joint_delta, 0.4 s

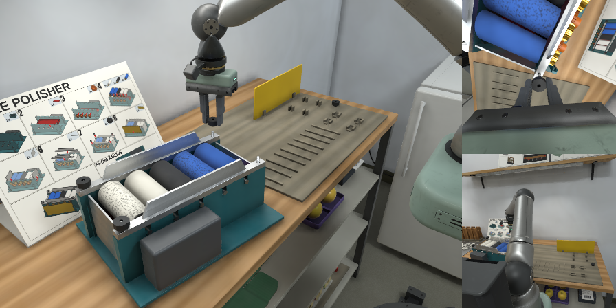R joints -6 48 36 78 -30 64 -62, 587 282 998, 0 0 -100, 95 31 0, 25. Torso joints 574. Base. Camera 34 918 1408, 53 -67 -52, -79 -62 0

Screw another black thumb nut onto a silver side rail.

R496506497500497491505490 B500500500
